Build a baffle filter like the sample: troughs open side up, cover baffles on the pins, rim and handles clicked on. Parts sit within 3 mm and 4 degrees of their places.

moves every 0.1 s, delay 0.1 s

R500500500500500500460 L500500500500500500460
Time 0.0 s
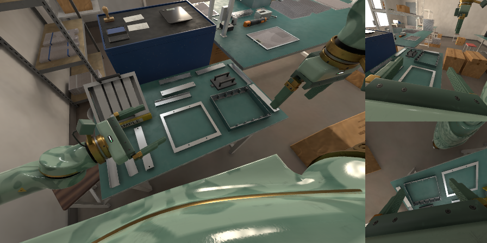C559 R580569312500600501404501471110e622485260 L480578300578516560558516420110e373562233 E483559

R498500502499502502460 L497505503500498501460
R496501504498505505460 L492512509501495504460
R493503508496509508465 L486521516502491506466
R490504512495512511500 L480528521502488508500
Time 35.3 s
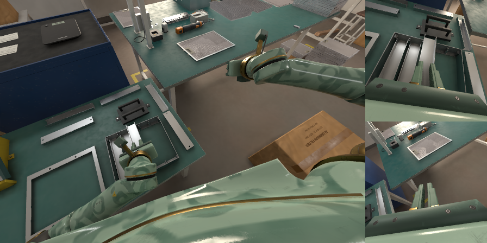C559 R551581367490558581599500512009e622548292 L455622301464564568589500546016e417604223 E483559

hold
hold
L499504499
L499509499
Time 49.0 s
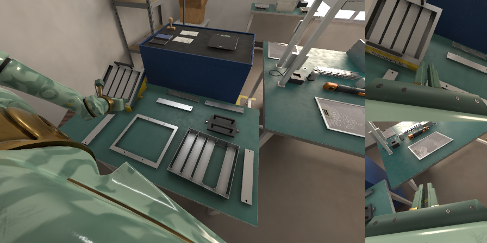C552 R636583275558558558571500429009e619559172 L429609374514558581598500483009e390515310 E535552

B488511476
B484515469
B481518463
B478521457
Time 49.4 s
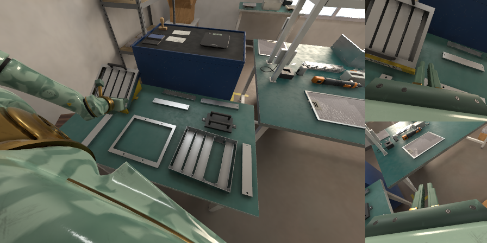C552 R636583275558558558571500429009e620559172 L429609374514558581598500483009e390515311 E535552

B475524450
B473526445
B471529440
B468531435
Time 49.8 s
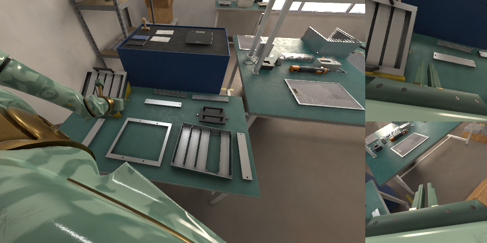C552 R636583275558558558571500429009e619558172 L429609374514558581598500483009e390515311 E535552

B466533432
B465535429
B464537425
B463538423
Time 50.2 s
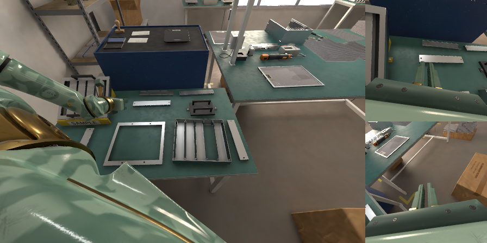C552 R636583275558558558571500429009e620558173 L429609374514557581599500483009e390515311 E535552

B462539422
B460540420
B460540419
B461539420
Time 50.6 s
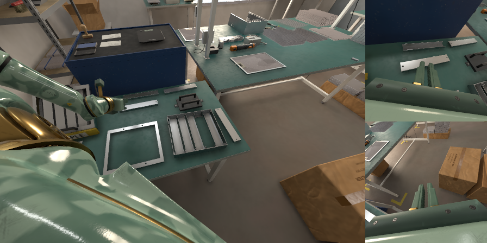C552 R636583275558558558571500429009e620559173 L429609374514557581599500483009e390515311 E535552

B462539421
B462538422
B463537424
B464536428
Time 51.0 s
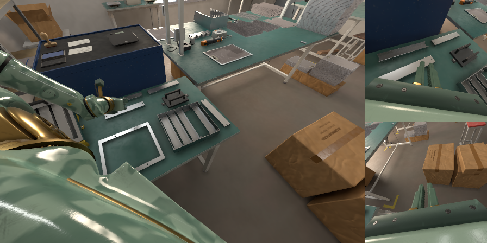C552 R636583275558558558571500429009e624558177 L429609374514558581599500483009e390515309 E535552

B466534431
B468532434
B470529439
B472527445
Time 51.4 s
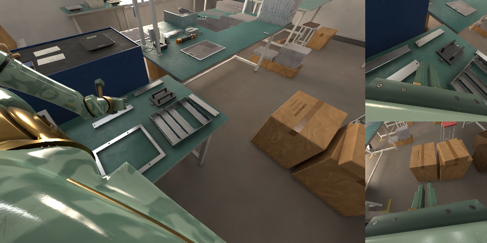C552 R636583275558558558571500429009e623559176 L429609374514557581598500483009e390515309 E535552

B475525449
B478522455
B480518461
B483515468
